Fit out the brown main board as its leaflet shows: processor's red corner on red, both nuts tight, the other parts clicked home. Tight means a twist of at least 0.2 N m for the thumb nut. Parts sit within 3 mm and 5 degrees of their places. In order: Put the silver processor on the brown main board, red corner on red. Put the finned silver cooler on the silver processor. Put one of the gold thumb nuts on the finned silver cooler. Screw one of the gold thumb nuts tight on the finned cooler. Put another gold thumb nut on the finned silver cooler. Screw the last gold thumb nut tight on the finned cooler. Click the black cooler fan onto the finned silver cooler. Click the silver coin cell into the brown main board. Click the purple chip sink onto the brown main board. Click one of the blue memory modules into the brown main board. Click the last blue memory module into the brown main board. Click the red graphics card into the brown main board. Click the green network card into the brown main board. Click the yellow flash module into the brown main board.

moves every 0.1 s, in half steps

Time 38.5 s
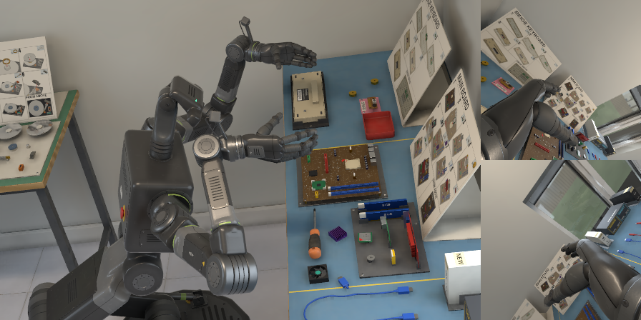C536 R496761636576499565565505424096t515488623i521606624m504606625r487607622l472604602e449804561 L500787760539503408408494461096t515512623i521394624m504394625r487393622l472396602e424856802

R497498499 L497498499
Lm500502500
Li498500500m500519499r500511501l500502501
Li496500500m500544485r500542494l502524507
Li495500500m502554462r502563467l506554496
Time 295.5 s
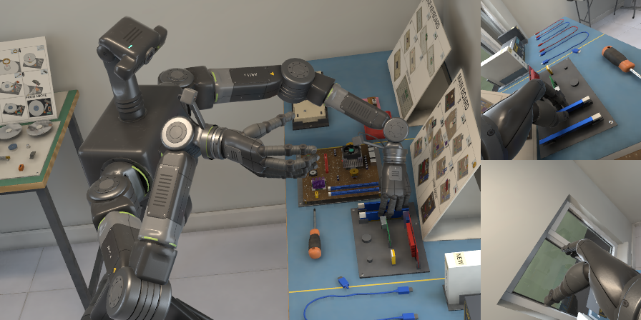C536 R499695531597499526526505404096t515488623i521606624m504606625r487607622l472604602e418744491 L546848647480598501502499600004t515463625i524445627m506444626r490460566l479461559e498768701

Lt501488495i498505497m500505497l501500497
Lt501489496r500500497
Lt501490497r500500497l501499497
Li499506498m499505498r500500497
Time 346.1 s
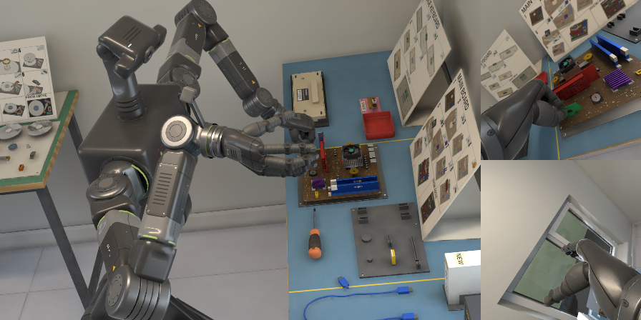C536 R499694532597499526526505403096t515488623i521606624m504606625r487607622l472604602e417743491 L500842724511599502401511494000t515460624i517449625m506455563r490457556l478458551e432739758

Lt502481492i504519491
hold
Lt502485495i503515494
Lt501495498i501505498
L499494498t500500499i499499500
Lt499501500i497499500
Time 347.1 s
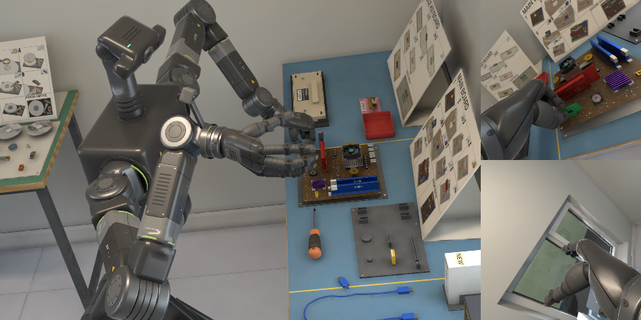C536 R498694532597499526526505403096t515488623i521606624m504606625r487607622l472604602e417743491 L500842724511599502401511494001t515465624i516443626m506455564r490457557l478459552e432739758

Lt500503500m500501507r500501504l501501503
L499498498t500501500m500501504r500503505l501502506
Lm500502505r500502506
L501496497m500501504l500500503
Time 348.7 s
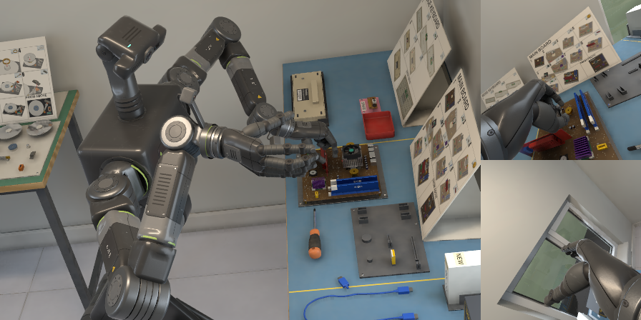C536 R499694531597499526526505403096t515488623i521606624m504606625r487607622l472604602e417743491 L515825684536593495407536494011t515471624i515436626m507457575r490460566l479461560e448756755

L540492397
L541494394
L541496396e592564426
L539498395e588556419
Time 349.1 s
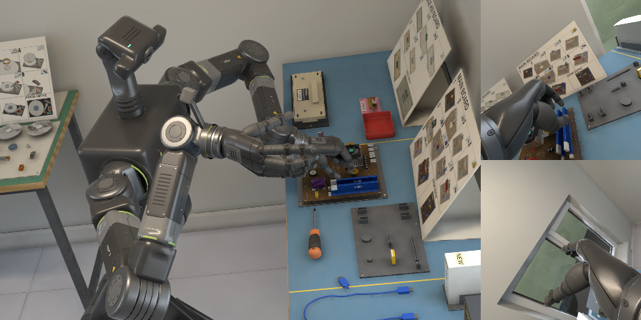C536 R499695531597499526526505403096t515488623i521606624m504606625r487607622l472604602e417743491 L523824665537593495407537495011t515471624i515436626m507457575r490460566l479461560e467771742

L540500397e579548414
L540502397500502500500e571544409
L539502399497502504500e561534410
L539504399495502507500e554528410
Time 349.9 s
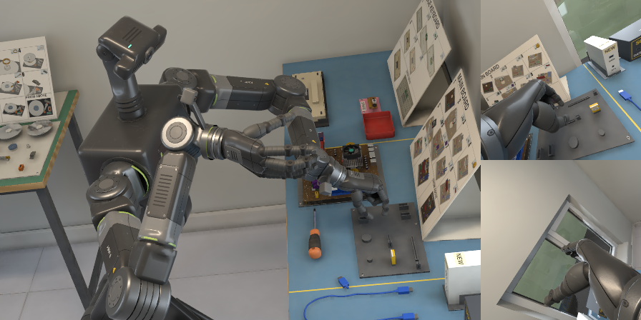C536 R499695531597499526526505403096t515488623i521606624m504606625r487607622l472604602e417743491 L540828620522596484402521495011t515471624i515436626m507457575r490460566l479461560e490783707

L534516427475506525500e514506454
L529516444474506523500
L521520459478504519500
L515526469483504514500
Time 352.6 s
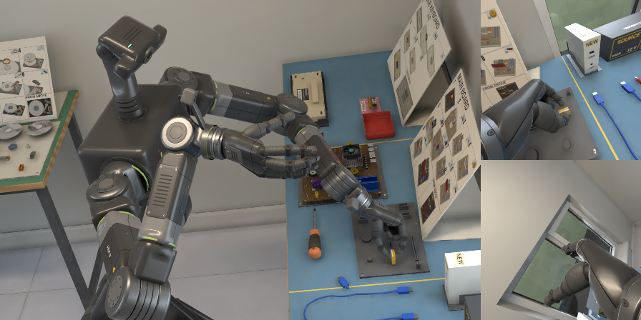C536 R499695531597499526526505403096t515488623i521606624m504606625r487607622l472604602e417743491 L546846606503594465400503498011t515471624i515436626m507457575r490460566l479461560e489791696

L499514503t500495500i500506500
L499504503
L499498503t500496500i501506500
Lt500496500i501506500
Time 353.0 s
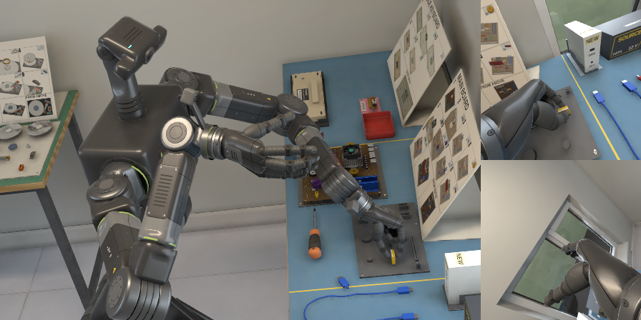C536 R499695531597499526526505404096t515488623i521606624m504606625r487607622l472604602e418743491 L546847606503594465400503498002t515466624i516443626m507457575r490460566l479461560e489792696

Lt500496500i501506500
Lt500496500i501506499
Lt501497499i501505498m500500499
Lt501493497i501509496m500500497r500500498l500500498
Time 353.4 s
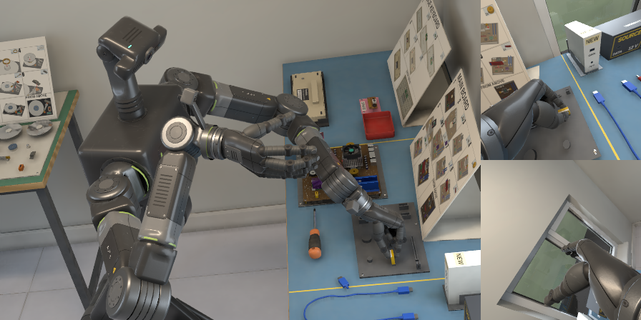C536 R499695531597499526526505404096t515488623i521606624m504606625r487607622l472604602e418743491 L546847606503594465400503498000t515465625i517446626m507457574r490460566l479461560e489792696

Lt501488496i502512495r500500497
Li502511496m500500497l501500497
Lm500500497r500500497
Lm500500497r500500497l501500498
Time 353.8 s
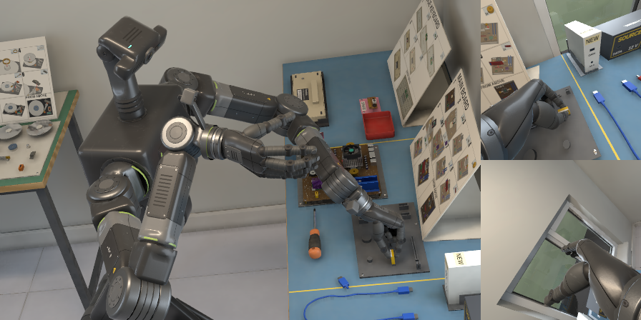C536 R499695531597499526526505404096t515488623i521606624m504606625r487607622l472604602e418743491 L546847606503594465400503498000t515464624i517446626m507456570r490460563l479461557e489792696

Lm500500497l500500498
Lm500500497r500500497l500500498
L499496503
L499486503m500500497r499500497l500499498
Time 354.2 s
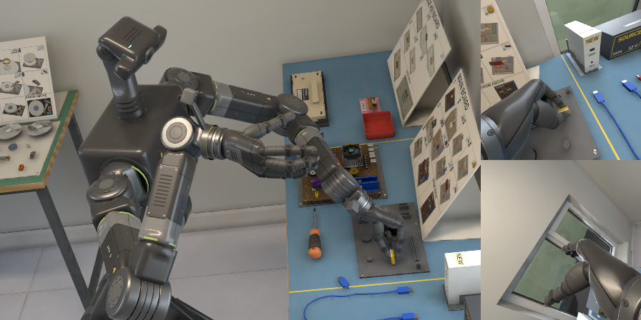C536 R499695531597499526526505403096t515488623i521606624m504606625r487607622l472604602e418743491 L546847606503594465400503498000t515464624i517446626m507456567r491460559l479461554e489792696

L497472504
L490460515
L481456533t502490497m500499498r500499499l500499498
L467458557
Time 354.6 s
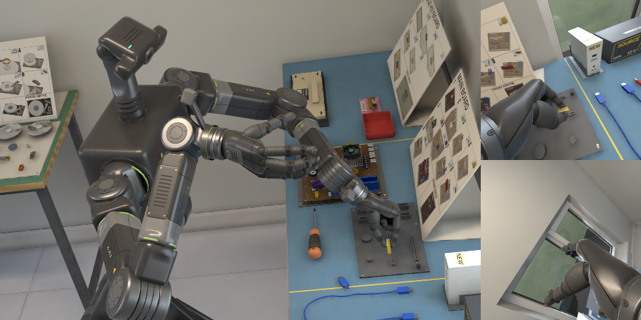C536 R499695531597499526526505404096t515488623i521606624m504606625r487607622l472604602e417743491 L543839610504594465400503498000t515464624i517446626m507456564r490459557l478459552e489789700

L455464577
L447474588500500500500r500499499e468474592
L446480593
L444486594
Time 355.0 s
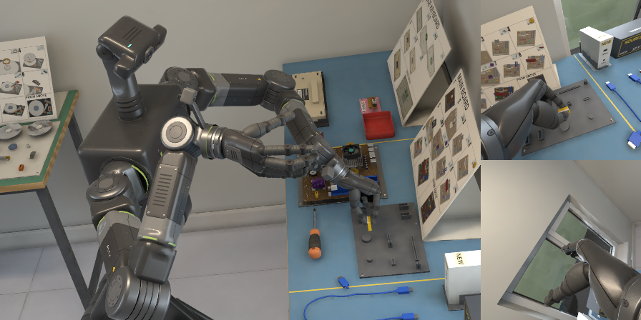C536 R499695531597499526526505404096t515488623i521606624m504606625r487607622l472604602e417743491 L534834626504594465400504498000t515464624i517446626m507455563r490458556l478459551e483784718

L442492595r500498499
L444494594
L444496594
L444500594
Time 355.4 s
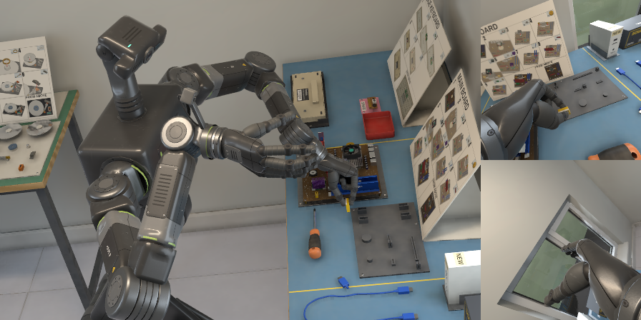C536 R499695531597499526526505404096t515488623i521606624m504606625r487607622l472604602e417743491 L521833648504594465400504498000t515464624i517446626m507455563r490457556l478459551e471778736

L444504594
L444506594500500500500
L446508593
L448512589
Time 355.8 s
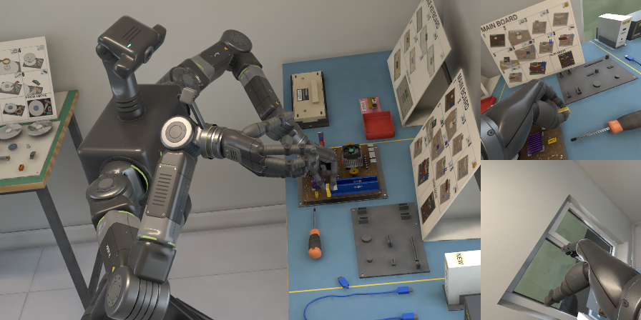C536 R499695531597499526526505404096t515488623i521606624m504606625r487607622l472604602e417743491 L511834665505594465400504498000t515464624i517446626m507455563r490457556l478459551e455765750

L452516580
L463520561
L474522541
L487522523
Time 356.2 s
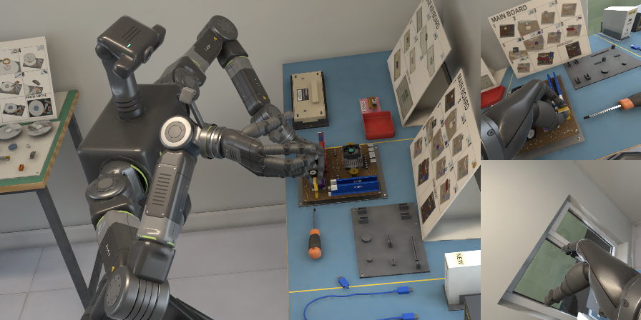C536 R498694531597499526526505403096t515488623i521606624m504606625r487607622l472604602e417743491 L503838678504593465400504498000t515464624i517446626m507455563r490457556l478459551e446755755

L496520509
L501512502
hold
L499500498
L499500498502500499500
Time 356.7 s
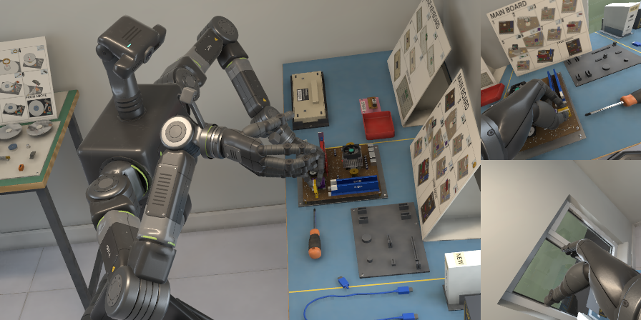C536 R499695531597499526526505403096t515488623i521606624m504606625r487607622l472604602e417743491 L503841680504594465400504498000t515464624i517446626m507455563r490457556l478459551e446755755

hold
hold
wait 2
L504500498
L503500496
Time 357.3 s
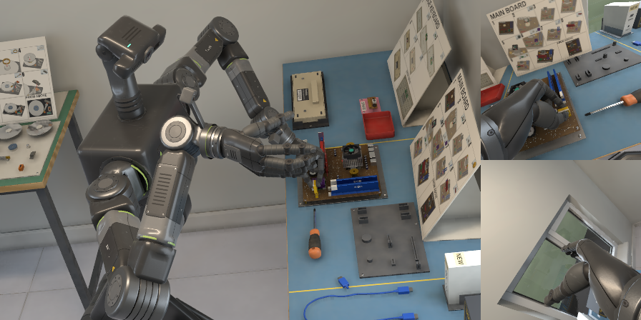C536 R499694531597499526526505403096t515488623i521606624m504606625r487607622l472604602e417743491 L503842680505594465400504498000t515464624i517446626m507455563r490457556l478459551e446756755

hold
hold
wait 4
L502500499499498503500
L503502501499496503500t502489496
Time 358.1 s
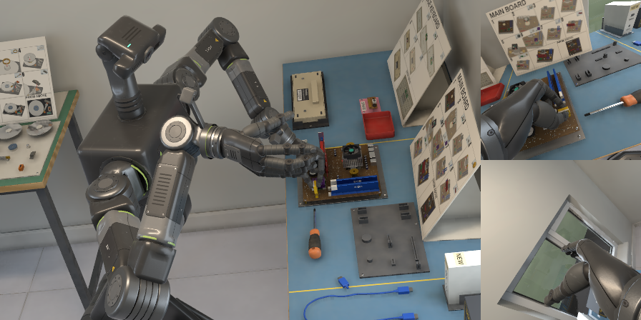C536 R499694531597499526526505403096t515488623i521606624m504606625r487607622l472604602e417743491 L503842679504594465400503497000t515464624i517446626m507455563r490457556l478459551e446756755

L504506500499496503500
L503508501
L502506499
L500506500
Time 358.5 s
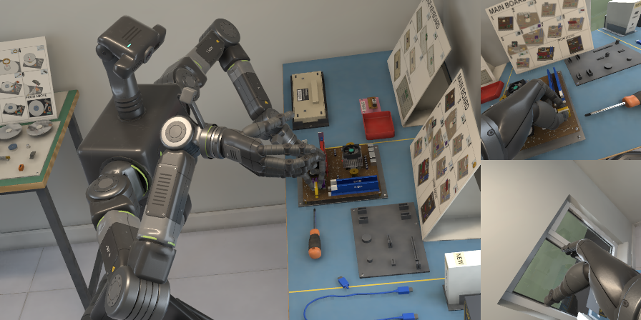C536 R499695531597499526526505403096t515488623i521606624m504606625r487607622l472604602e417743491 L503843679504594465400502496000t515464624i517446626m507455563r490457556l478459551e447757755

L499506498
L499504498
L500502500
hold
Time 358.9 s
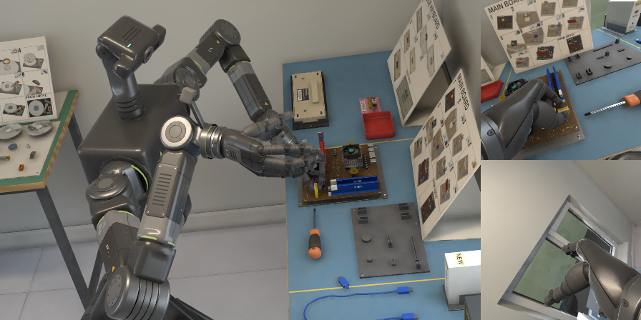C536 R499694531597499526526505403096t515488623i521606624m504606625r487607622l472604602e417743491 L503844679504594465400502496000t516464624i517446626m507455563r490457556l478459551e447758755

hold
hold
L502504499t501482493i503521491m500500501r500501501l500500501
L502512499t503471486i506531482
L500516500t504467483i506534479
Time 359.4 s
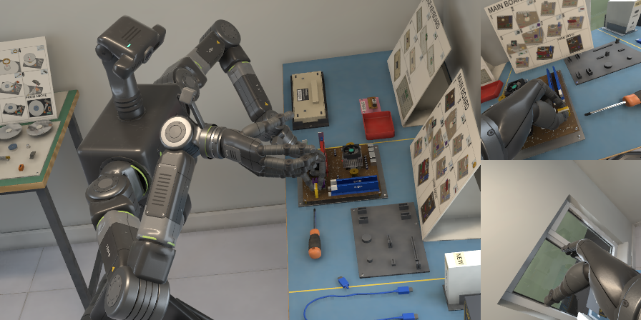C536 R498694531597499526526505403096t515488623i521606624m504606625r487607622l472604602e417743491 L503845679504594465400503496000t516463624i517447625m507455564r490457556l478459551e447758755

L500520500m500500499
L500522500r499499499l500500499
hold
L500522500
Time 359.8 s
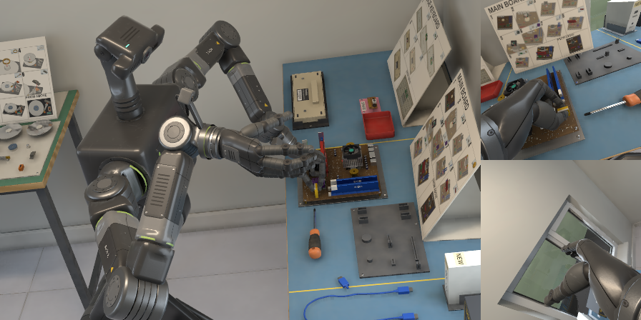C536 R498694531597499526526505403096t515488623i521606624m504606625r487607622l472604602e417743491 L503845679505593465400503496000t516463623i517447625m507455563r490457556l478459551e448759754

hold
L500520500
hold
hold
L499520503
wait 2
L501506502t503471487i505529483l501499500
L500508500t503474489i505527486
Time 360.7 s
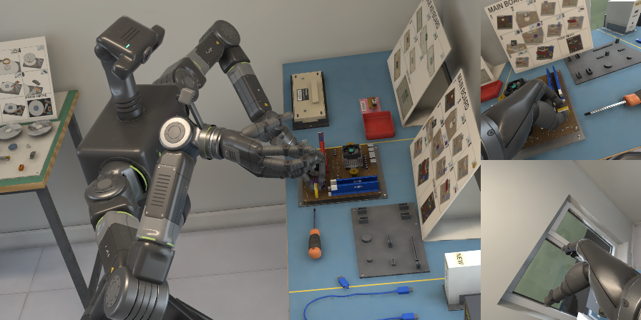C536 R498695531597499526526505403096t515488623i521606624m504606625r487607622l472604602e417743491 L503845679504594465400503496000t515463623i517447625m507455563r489457556l478458551e447758755

L500504500t502476490i504525487
L500498500t503477491i504523489
L500494500t502479492i504522490
L500490500
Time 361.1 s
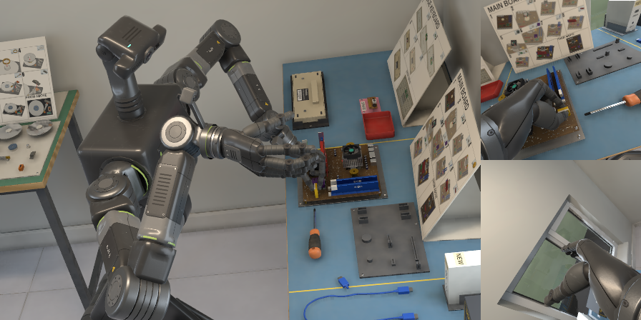C536 R499695531597499526526505403096t515488623i521606624m504606625r487607622l472604602e417743491 L503844679503594465400502496000t515463624i516447626m507455563r489457556l478458551e447758755

Lt503480492i504521490
L500490500
Lt503481493
hold
Li504520491
hold
Lt502486495i503515494
L500492500t501495498i501505498
L500494500t500501500i500499500
Lt500501500
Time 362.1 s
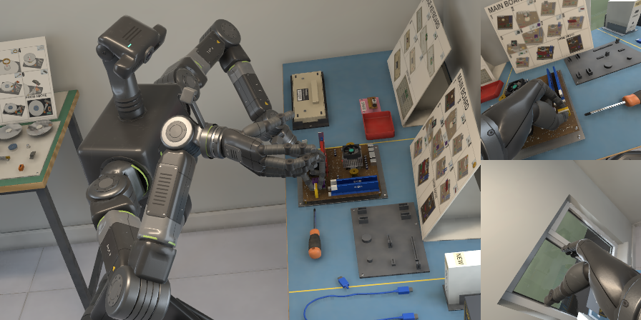C536 R499694532597499526526505404096t515488623i521606624m504606625r487607622l472604602e417743491 L503844679504594465400502496000t515465624i516445626m507455563r489457556l478458551e447758755

L500496500t500502500i499499500
Lt500502500i499498500
L500496500t500505500i499493499m500500502r500501501l500501501
L500488500i499492499m500502504r500500503
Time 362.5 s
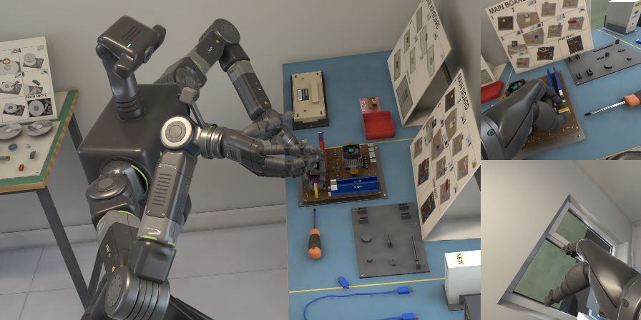C536 R499695531597499526526505404096t515488623i521606624m504606625r487607622l472604602e417743491 L503844680504594465400502496004t514468624i516442626m507455563r490457556l478458551e447757755

L500474500t500502500i499494500m500501507r500501505l501502505
L500456500t501500500m500500504r501503505l501501503
L499438498m500500503r500502505l501501505
L501424497m500500502r500501504l500501504
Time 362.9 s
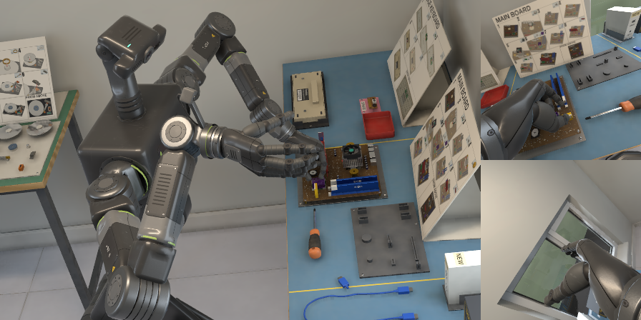C536 R499694531597499526526505403096t515488623i521606624m504606625r487607622l472604602e417743491 L503833680504594465400502495009t515470624i515436626m507457570r490460563l479460556e445752756

L502416499l500501504
L500422500m499500502r500500502l500500502
L499436498m499500502
L501456497m500500502r500500501
